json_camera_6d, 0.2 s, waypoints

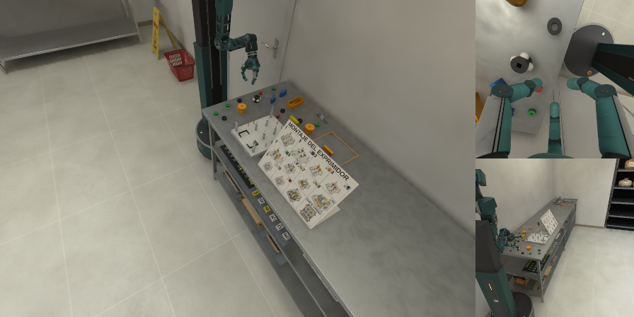R 89 -526 1539, -3 61 79, -29 -76 58, 48, tips 0 -32 152, 28 16 152, -28 16 152. Base. Camera 1005, 3 -61 -79
{"arm": {"position": [0.089, -0.526, 1.539], "rotation": [-0.956, 0.215, -0.200, -0.292, -0.763, 0.577], "gripper": 0.048, "thumb": [0.000, -0.032, 0.152], "index": [0.028, 0.016, 0.152], "middle": [-0.028, 0.016, 0.152]}, "base": [0.000, 0.000, 0.000]}

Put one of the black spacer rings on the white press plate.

{"arm": {"position": [0.089, -0.527, 1.539], "rotation": [-0.956, 0.215, -0.200, -0.293, -0.762, 0.578], "gripper": 0.049, "thumb": [0.000, -0.032, 0.153], "index": [0.028, 0.016, 0.152], "middle": [-0.028, 0.016, 0.152]}, "base": [0.000, 0.000, -0.095]}
